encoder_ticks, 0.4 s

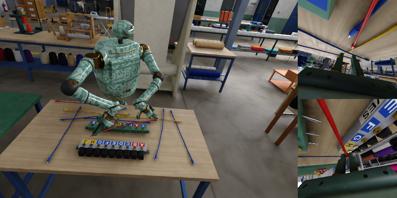R joints 89 55 -125 115 98 -125 30, 346 -422 85, -4 -71 -70, 100 -7 1, 11. L joints 72 -9 -108 66 99 -136 16, 461 37 56, 33 63 -70, -89 46 -1, 24. Torso joints 404. Base. Camera 1058 -724 870, -56 61 -56, 69 71 9
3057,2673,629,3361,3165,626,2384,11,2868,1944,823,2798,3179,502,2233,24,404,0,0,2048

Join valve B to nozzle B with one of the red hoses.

3057,2673,629,3362,3165,626,2384,0,2863,1930,822,2768,3206,493,2261,24,404,0,0,2048
